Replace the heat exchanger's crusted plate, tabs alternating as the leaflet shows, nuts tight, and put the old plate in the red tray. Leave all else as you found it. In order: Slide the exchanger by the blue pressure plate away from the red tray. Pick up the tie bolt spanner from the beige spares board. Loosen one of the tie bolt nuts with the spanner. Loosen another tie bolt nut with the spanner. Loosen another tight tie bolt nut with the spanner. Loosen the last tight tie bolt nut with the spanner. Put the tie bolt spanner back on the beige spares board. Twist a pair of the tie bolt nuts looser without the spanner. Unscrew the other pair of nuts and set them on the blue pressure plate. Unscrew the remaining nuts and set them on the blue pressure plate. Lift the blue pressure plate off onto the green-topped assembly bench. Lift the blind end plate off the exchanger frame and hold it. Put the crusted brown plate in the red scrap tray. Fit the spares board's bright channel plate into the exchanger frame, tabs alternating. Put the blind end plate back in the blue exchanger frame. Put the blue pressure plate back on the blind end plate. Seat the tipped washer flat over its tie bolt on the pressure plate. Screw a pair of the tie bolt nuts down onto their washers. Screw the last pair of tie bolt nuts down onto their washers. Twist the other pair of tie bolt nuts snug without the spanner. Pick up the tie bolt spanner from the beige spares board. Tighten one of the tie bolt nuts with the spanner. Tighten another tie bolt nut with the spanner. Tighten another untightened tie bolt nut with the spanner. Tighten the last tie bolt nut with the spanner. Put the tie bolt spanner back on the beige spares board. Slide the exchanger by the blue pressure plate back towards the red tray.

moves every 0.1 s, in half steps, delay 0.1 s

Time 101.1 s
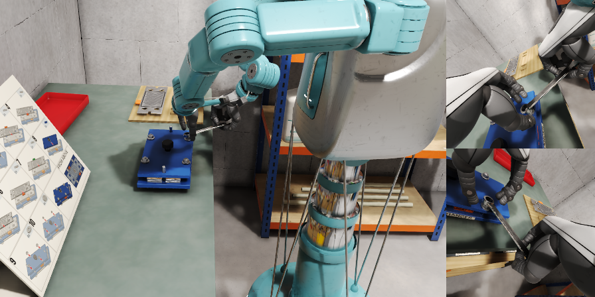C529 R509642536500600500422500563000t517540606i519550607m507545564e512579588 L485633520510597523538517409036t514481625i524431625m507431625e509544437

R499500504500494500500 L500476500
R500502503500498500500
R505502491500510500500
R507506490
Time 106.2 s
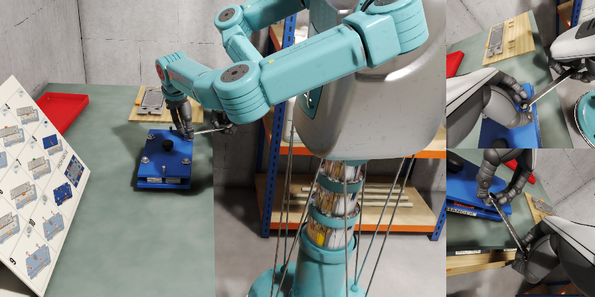C529 R509646536500600500422500563000t517540606i519550607m507545563e513580587 L484638521531594486541474413024t515473625i524434625m507434625e515577446

Lt500499500i500501500m499500500
Lt500494498i499503499m500502499
Lt500498500i500502500m500502500
Lt500496499i500502500m500502500
Lt501490498i499505499m500504499
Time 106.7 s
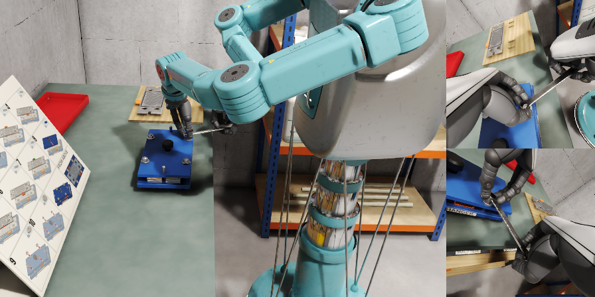C529 R509646536500600500422500563000t517540606i519550607m507545563e513580587 L484638521531594486541474413017t515468624i524437625m507436625e515577446

Lt502483494i498509497m499507497
Lt501486495i499508497
Rm500500499 Lt501488497
Lt500491497i499507498m500506498
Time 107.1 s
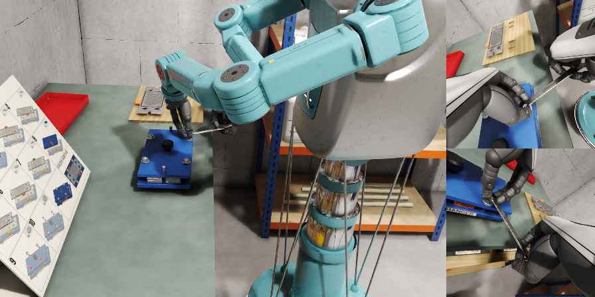C529 R509646536500600500422500563000t517540606i519550607m507545563e513580587 L484638521531594486541474413012t516465623i524438625m506437624e515577446

hold
Lt500492498i499506499m500504499
Lt500493498i499505499
Lt500494498i500504499m500503499
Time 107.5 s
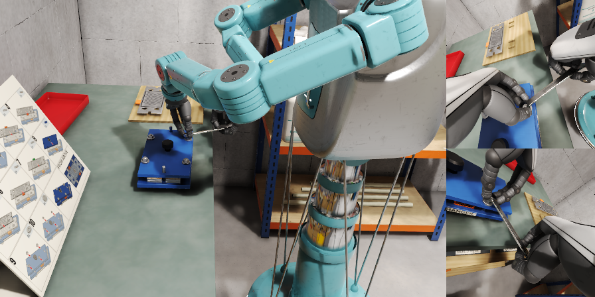C529 R509646536500600500422500563000t517540606i519550607m507545562e513580587 L484638521531594487541474413013t515466624i524438625m506438625e515577446

Rt501503499i501497499m500501498 Lt500496499i500503499m500502499
Rt500501499i500499499m500500501 L500500500501500501500t500498499i500502499m500501499
R497498494500504500500m500499503 L501502496513496507500m500501500
R495496490500506500500t501502498i500498498m500498505 L503502494523490513500t499498500
R496496493t501506497i501495497 L505502491529490516500t500495499
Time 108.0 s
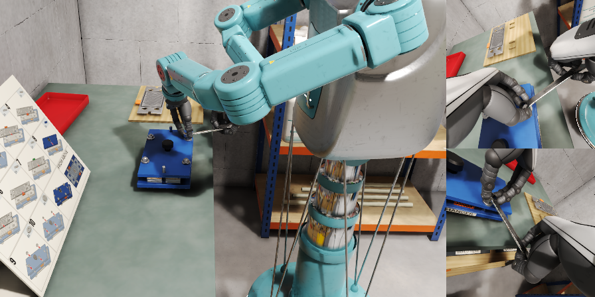C529 R509646535500600500424500564000t517539606i519551607m507545564e513580586 L484638521528596492544480412014t515467624i524438625m506437625e517579441

R497498500500496500500t501508496i501493496m499500500 L505502491530492517500t500492498i499504499m500504499
R497500506500492500500 L505504491530492517500t501493498
R499502504500492500500m500501498 L507504493527492518500t500495499
R501502496500504500500m500501498 L504504493522504512500t500496499i499503499m500503499
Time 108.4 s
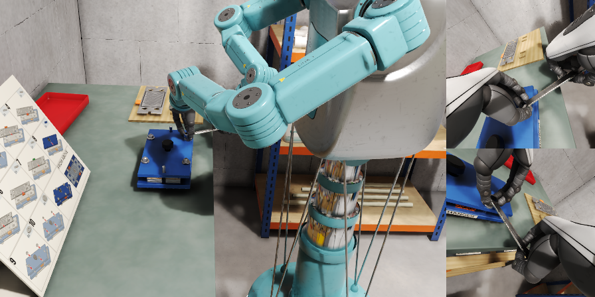C529 R508646535500600500422500562000t517540606i520550607m506544565e513580587 L484638521515598514550505414013t515466624i524439625m506437625e524585429

R504502487500514500500 L501506496516514509500t500497499m500502499
R501502496500506500500 L500506497510506507500i500502500e507502487
R496502507500494500500 L501506499506492503500t500497500
R496502507500494500500 L500508500500494500500t500496499i500503499
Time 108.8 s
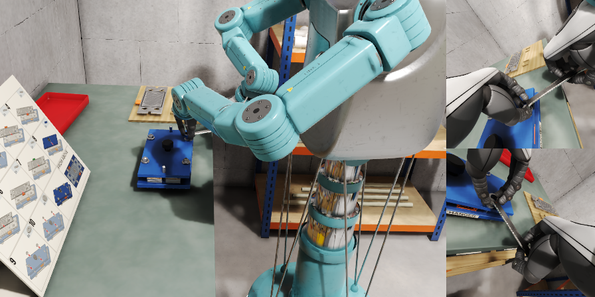C529 R509646535500600500424500565000t517540606i520550607m506545563e513581586 L484639520510597524547517413014t515467624i524438625m506437625e526586426

R500504497500502500500 L499508501497504497500i499504499
L499508501496504496500t500496499i499503499
R500502500500500500500 L500506500496500499500t500497500i499502500m500501500
L500506500497498500500
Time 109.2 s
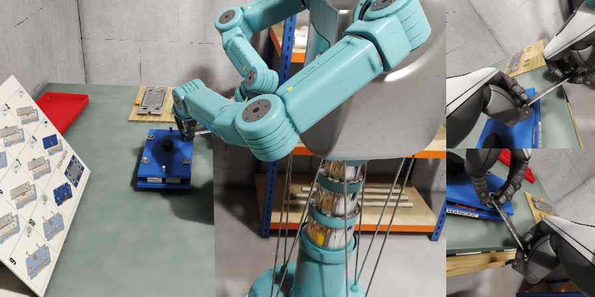C529 R508647535500600500424500565000t517540606i520550607m506545563e513581586 L484639521511597523547515413014t515467624i524438625m506438625e525586427

Lt500496499
Lt500497499
L500504500499500499500t500498499i500502499
Lt500499500m501500500
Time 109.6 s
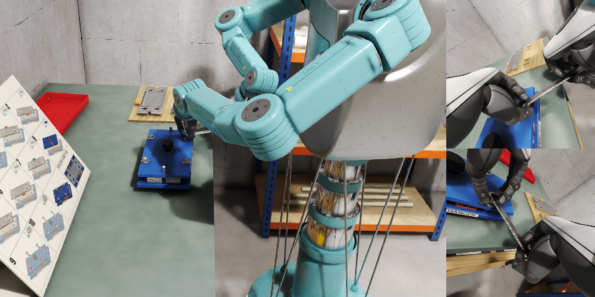C529 R508647535500600500424500565000t517540606i520550607m506545563e513581586 L484639520511597522548515413015t515467624i523438626m506437625e525586427

hold
Lt500499500i500501500m500499500
Lt500499500i500500501m499500500
Lt500501500i500499500m499499500
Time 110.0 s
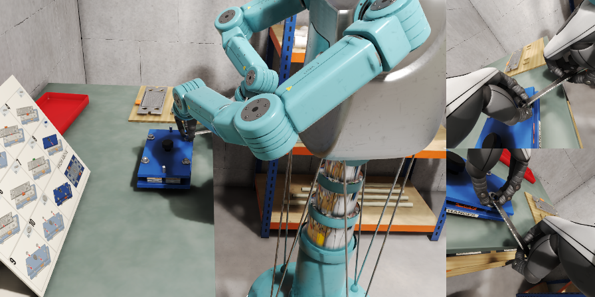C529 R508647535500600500424500565000t517540606i520550607m506545563e513581586 L484639520511597522548514413015t515468624i524437625m507437625e525585427

Lt500502500i500498500m500499500
Lt500503500i500497500m500498500
Lt500504500m500497500
Lt500505500m500498500
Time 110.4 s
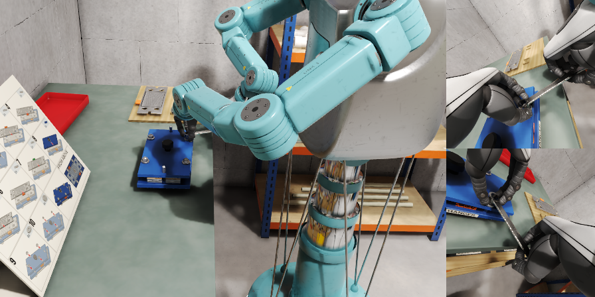C529 R508647535500600500424500565000t517540606i520550607m506545563e513581586 L484640520511597522548514413018t516468624i524435626m506435625e525585427

hold
Lt500505501
Lt499505501
R500498500 L501500499t499505501
R500494500 L501498499t499505501
R500492500 L500494500499500499500t500505501
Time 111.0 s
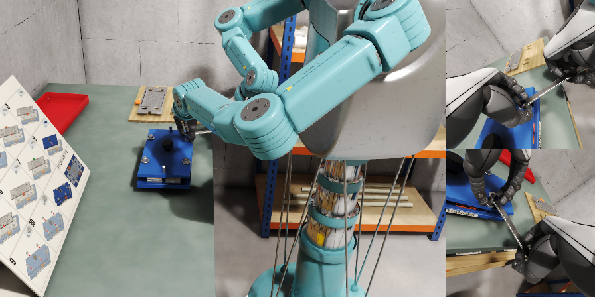C529 R508647535500600500424500565000t517540606i520550607m506545563e513581586 L484639520511597521548514413023t515472624i524434626m506434625e525585427

L499494501493500496500
L497494503491500495500t500501500i500499500
Lt500498500
hold
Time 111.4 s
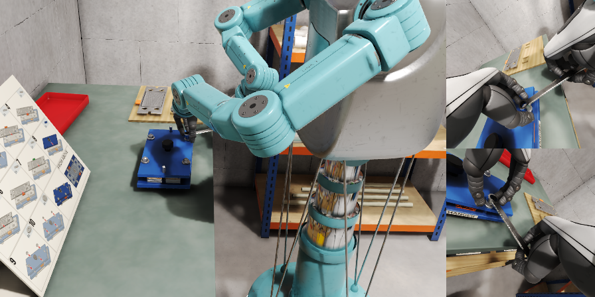C529 R508646535500600500424500565000t517540606i520550607m506545563e513581586 L484638521513598517548509413026t515475625i524434626m506434625e523584429

Li500500499
hold
Lt500497500i500504500m500502500
L501500499t500497499i500502500m500501500
Lt501491498i499505499m500504499
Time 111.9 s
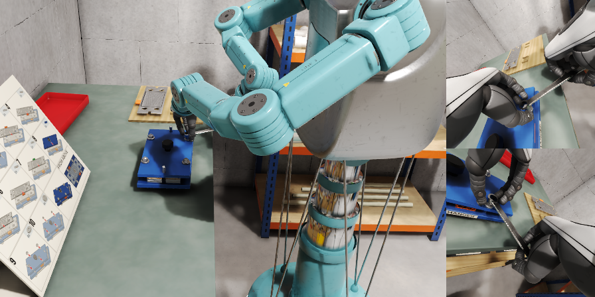C529 R508646535500600500424500565000t517540606i520550607m506545563e513581586 L484638520514598517548509413022t515472625i524435626m506434625e523584429

Lt500499500i500501500m500501500
Lt500494499i499504499m500503499
Lt501488496i499507498m500505498
Lt500491497i499505498m500504498
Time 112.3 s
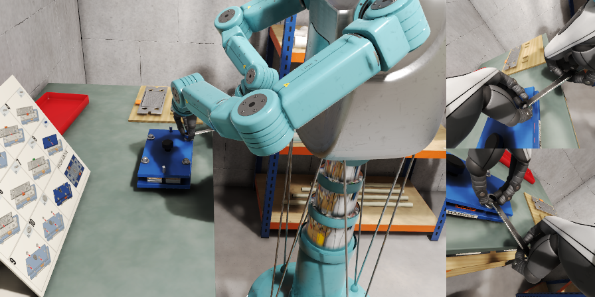C529 R508646535500600500424500565000t517540606i520550607m506545563e513581586 L484638520514598517548509413015t516468624i523438625m506437625e524584429

Lt500495498i500503499m500502499
Lt500495499i500504499
Lt501492498i499505499m500503499
R500498500 L501500501496500496500i499505499
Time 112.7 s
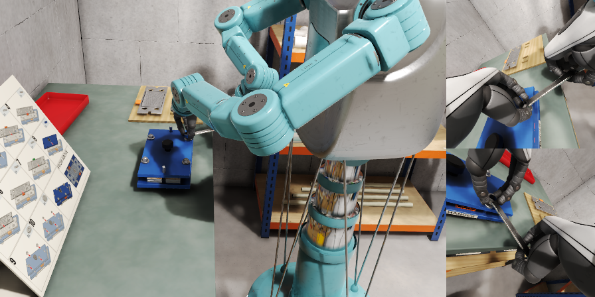C529 R508646535500600500424500565000t517540606i520550607m506545563e513581586 L484638520514598517548509413014t515467623i524438625m506437624e524584429

R501498499 L501500501488500492500t501491498i499506499m500504499
R503498497 L501500501486500492500t501492498
R503498497 Lt501493498i499505498
R503498497 L501502499t500494498m500503499
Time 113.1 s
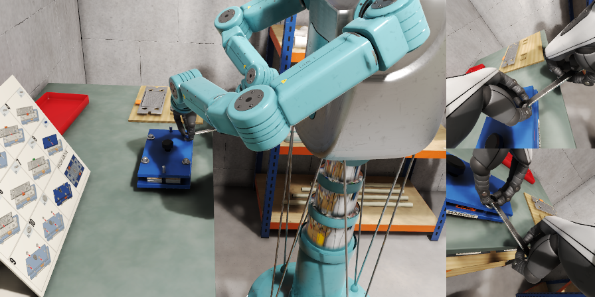C529 R509646535500600500424500565000t517540606i520550607m506545563e513581586 L485638520518598510548501412013t515467624i524439625m506438624e521582431

Lt500496499i500503499m500502500
Lt500496499i500502500m500501500
Lt501496499
hold
Lt501497499
R497500503 L499502501497500497500t500498500i500502500m500501500
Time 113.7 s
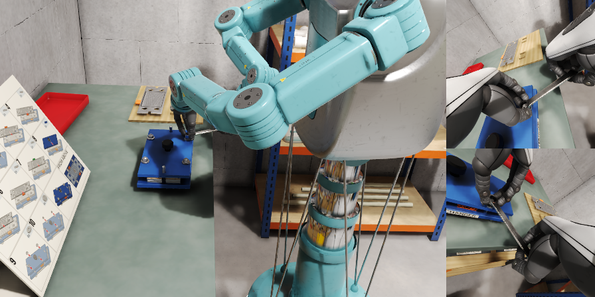C529 R509645534500600500424500565000t517540606i520550607m506545563e513581586 L485638520518598510548500412014t516467624i524439625m506438625e521582431

R496500504 L496502504493500496500
Lm500500499
R499502501 Lt500498499i499501499m500499500
R501502499 L501502499501500501500t500496499i499502499m500501500
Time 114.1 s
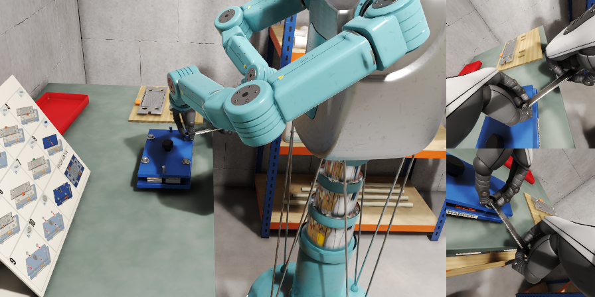C529 R509645535500600500424500565000t517540606i520550607m506545563e513581586 L484639521520598507548497412015t515468624i524439626m506438624e520582433

L503502497504500501500t500497499
R499500501500496500500e496490502 L503502497507496504500t501496500m500502500
R499500504500492500500 L503502497510492507500
R501500496500502500500 L501502496512502508500
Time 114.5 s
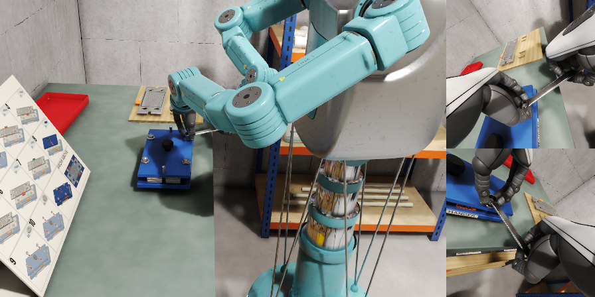C529 R508646535500600500422500563000t517540606i520550607m506545563e512580587 L485639520517598511550501413015t515468624i523438625m506437625e522583431

R505502489500512500500 L500502497513512507500
R503502494500508500500 L499504499509508505500t500497499
R499502504500496500500i501492496 L501504499506496503500t500498499i500502500
R497500509i501494496 Lm500501500
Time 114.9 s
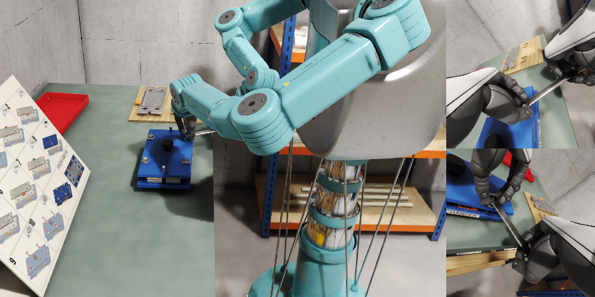C529 R509646534500600500425500566000t517540606i520550607m506545563e513581585 L485639520514598517546509412015t516468625i523439625m506438625e524584428

Ri501492496 L500502500501496501500t500499500
hold
Li500501500
Rt502507496
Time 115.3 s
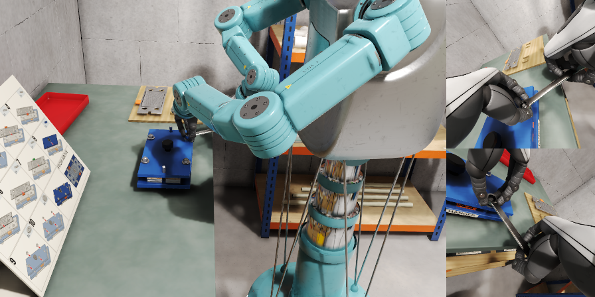C529 R509646535500600500423500564000t517540606i520549607m506545563e513581586 L485639520512597519549511413016t516469625i524439626m506438625e525585428

R499500501 L500500503499500499500
L499500504497502497500t499499499m500500499
R496500504500498500500i501495497 L497500506494500495500
R495500509500494500500 L497500506490494493500
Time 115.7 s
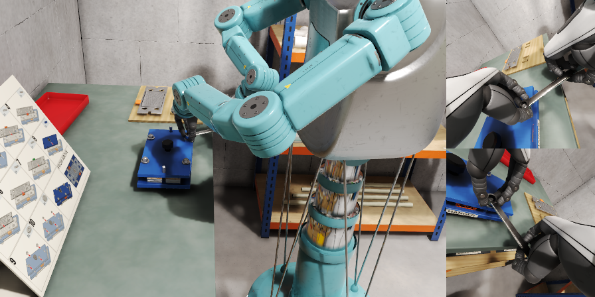C529 R509646535500600500423500564000t517540606i520549607m506545563e513580587 L485639520514598517548509413016t516469625i524439626m506438625e524584429

R499500504500498500500 L496500504486496492500m500500501e479482519
R504502493500510500500i499493496 L496502504486510492500
R504502490i498494496 L496502502490512493500t500497499i500501499
R499502499500498500500t501506497i498496497 L500502500494498497500t500497500
